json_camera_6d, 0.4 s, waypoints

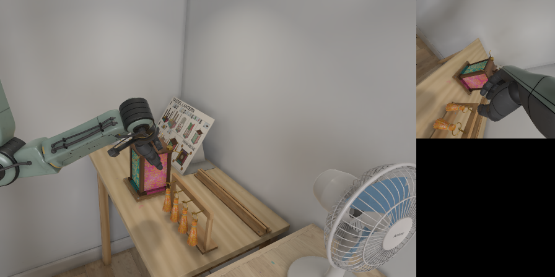R -169 77 872, 34 74 58, -49 -39 78, 23, tips 20 35 149, 30 78 150, 8 78 150, -13 48 80. Base. Camera 660, 10 -92 -39
{"arm": {"position": [-0.169, 0.077, 0.872], "rotation": [-0.803, 0.551, -0.226, -0.487, -0.388, 0.783], "gripper": 0.023, "thumb": [0.020, 0.035, 0.149], "index": [0.030, 0.078, 0.150], "middle": [0.008, 0.078, 0.150], "ring": [-0.013, 0.048, 0.080]}, "base": [0.000, 0.000, 0.000]}

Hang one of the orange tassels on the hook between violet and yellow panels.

{"arm": {"position": [-0.171, 0.094, 0.880], "rotation": [-0.804, 0.550, -0.226, -0.485, -0.387, 0.784], "gripper": 0.023, "thumb": [0.020, 0.035, 0.149], "index": [0.030, 0.078, 0.150], "middle": [0.008, 0.077, 0.150], "ring": [-0.013, 0.048, 0.080]}, "base": [0.000, 0.000, 0.000]}
